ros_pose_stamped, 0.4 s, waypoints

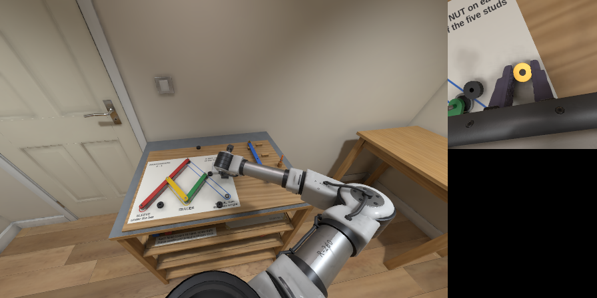R 757 -105 830, 56 -11 -82, -20 -98 0, 24. Base. Camera 255 -14 1373, 78 -13 -62, -16 -99 0
pose: {position: {x: 0.7566, y: -0.1053, z: 0.8301}, orientation: {x: 0.949, y: -0.096, z: 0.299, w: 0.030}}
gripper: {position: 0.0236}
base: {forward: 0.0000, left: 0.0000, turn_left: 0.000}

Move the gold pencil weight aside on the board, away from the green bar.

pose: {position: {x: 0.7566, y: -0.1054, z: 0.8291}, orientation: {x: 0.949, y: -0.096, z: 0.297, w: 0.029}}
gripper: {position: 0.0346}
base: {forward: 0.0000, left: 0.0001, turn_left: 0.000}
